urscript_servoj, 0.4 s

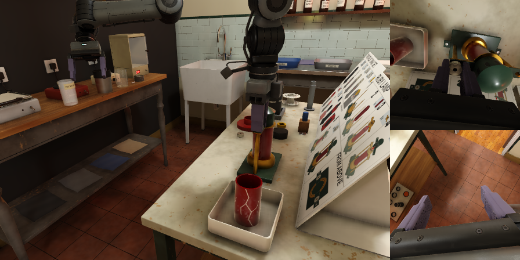R joints 29 -1 57 77 67 -101 21, 455 -475 251, 44 37 -82, 64 -77 0, 94. L joints 72 18 -121 73 -50 -6 -124, 466 145 164, 0 0 -100, -100 2 0, 24. Torso joints 772. Base. Camera 1062 279 415, -80 -44 -40, -46 89 -4
servoj([0.5077, -0.0256, 0.9901, 1.3442, 1.1607, -1.7613, 0.3744]) # right
rq_move(0) # right
servoj([1.2494, 0.3159, -2.1162, 1.2664, -0.8719, -0.1098, -2.1696]) # left
rq_move(190) # left
set_torso([0.772])
set_base([0.000, 0.000, 0.0000])

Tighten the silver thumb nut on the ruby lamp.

servoj([0.5075, -0.0250, 0.9895, 1.3443, 1.1607, -1.7621, 0.3749]) # right
servoj([1.2977, 0.2840, -2.2151, 1.2788, -0.8129, -0.0594, -2.4906]) # left
rq_move(149) # left
